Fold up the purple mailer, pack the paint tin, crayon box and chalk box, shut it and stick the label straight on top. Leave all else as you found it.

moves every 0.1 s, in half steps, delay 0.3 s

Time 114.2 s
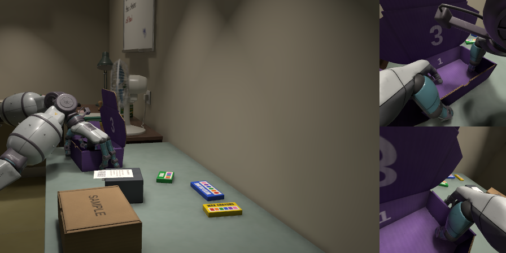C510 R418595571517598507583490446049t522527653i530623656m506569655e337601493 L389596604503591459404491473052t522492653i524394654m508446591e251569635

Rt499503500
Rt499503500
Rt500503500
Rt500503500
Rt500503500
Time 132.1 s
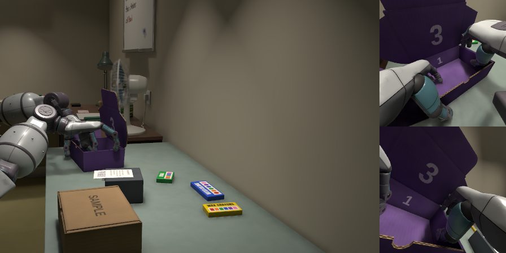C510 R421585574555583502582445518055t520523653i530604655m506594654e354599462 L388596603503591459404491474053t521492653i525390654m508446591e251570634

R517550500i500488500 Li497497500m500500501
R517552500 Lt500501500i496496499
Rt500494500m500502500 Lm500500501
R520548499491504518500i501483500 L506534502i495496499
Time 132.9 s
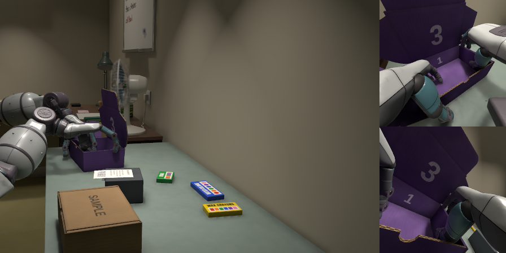C510 R421586575556583502581444518061t521520653i529609654m506596654e353599462 L388596603503591459404491474059t521497653i525389655m508446593e251570634

R516526502i501471499 Li492494499
R512516502i500471498 Li491493498
R507510503i500471497
R505506504i499472496 L500534504i491490498
R503504503 L498532506i492489498
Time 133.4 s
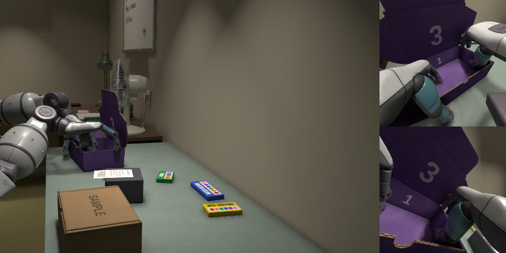C510 R422584574555583501582446518059t521520653i531603655m506596654e354599464 L388595603503591458404492474059t521497653i523391655m508446593e251570635

L500530506i492488497
Ri499485496 Li492488497
Ri499489497 L500530504i492488497
Ri499492497
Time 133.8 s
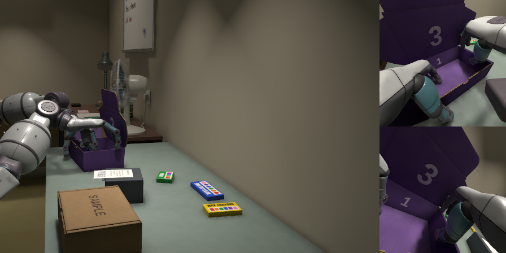C510 R422582575552585499584449519051t521520653i531587655m506596654e355599466 L389595603503591458404492475059t521497653i522390655m508446593e251569635

R501516503t500502500i499499499m500498500 L500530506i493488497
R497506503t500503500i500503500e505498504 L501530509499494514500
R494492504i500504501m500498500 L500530511501492515500i493488497
R492476505502502507500i500505501 L500528511
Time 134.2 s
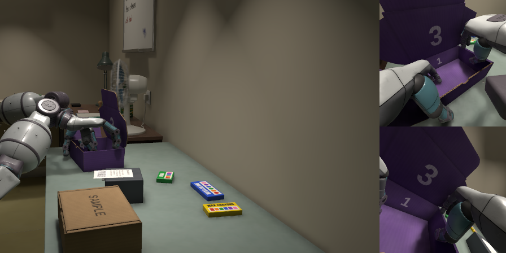C510 R422582575551586499584450519051t521520653i530587654m506596654e355599467 L388595603502591458404491475060t521497653i521388655m508446593e251569635

R486470508506504513500i500504501 L498524506i495493498
R486476508509504516500 L493508497496502516500
R490486505511506517500i500501500 L490486494496506516500i497500500
R490490503512506520500i500501500 L488450493501508513500i498505501
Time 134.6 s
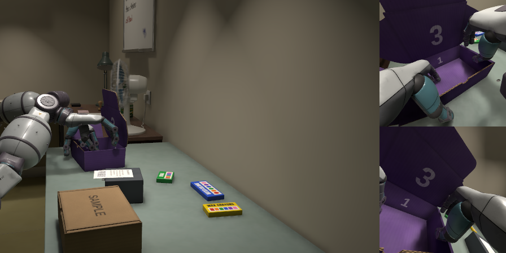C510 R419577575547588500587454517050t522523653i530592655m506594654e355599471 L388595604502592460405490472065t521497653i518378653m508446593e251569635

R489488500514506520500 L485416494508512507500i501508502
R486486499514506520500e487502529 L485400501515512499500i503508501
R486490499512506520500 L484404509523512492500i503507501
R489490500512506520500 L486420518525512486500
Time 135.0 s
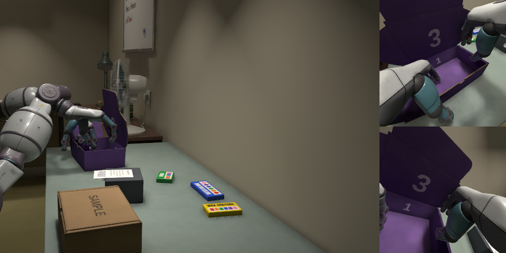C510 R416574577534594507593465510050t522523653i530593655m506594654e351600478 L385585604494592462404485478064t521497653i518380654m508446593e254564639

R491490501512506520500 L488436525524512483500
R489490500511506517500 L489450528524512482500
R489492500509506514500 L489462528522512481500
R492496499506504511500 L491472522519510484500
